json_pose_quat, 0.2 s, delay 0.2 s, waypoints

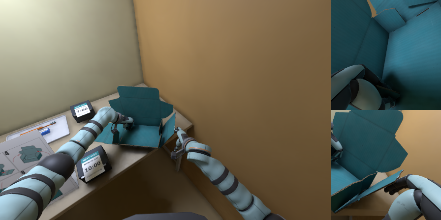R 460 -63 896, 28 31 -91, 96 -2 29, 79, tips 12 -8 104, 18 81 106, 4 87 105. L 608 201 815, 5 9 -99, -58 81 4, 0, tips 11 -31 103, 17 -39 104, 3 -44 101. Base. Head -2 40. Camera 110 -3 1440, 72 -3 -69, -3 -100 0
{"right": {"position": [0.460, -0.063, 0.896], "rotation": [0.010, -0.680, -0.701, -0.215], "gripper": 0.079, "thumb": [0.012, -0.008, 0.104], "index": [0.018, 0.081, 0.106], "middle": [0.004, 0.087, 0.105]}, "left": {"position": [0.608, 0.201, 0.815], "rotation": [0.039, -0.305, 0.951, 0.036], "gripper": 0.000, "thumb": [0.011, -0.031, 0.103], "index": [0.017, -0.039, 0.104], "middle": [0.003, -0.044, 0.101]}, "base": [0.000, 0.000, 0.000], "head": [-0.034, 0.695]}

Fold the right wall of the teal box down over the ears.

{"right": {"position": [0.461, -0.063, 0.896], "middle": [0.004, 0.088, 0.105]}, "left": {"position": [0.609, 0.201, 0.814], "rotation": [0.038, -0.304, 0.951, 0.037], "thumb": [0.017, -0.061, 0.087], "index": [0.015, -0.019, 0.092]}, "head": [-0.042, 0.700]}
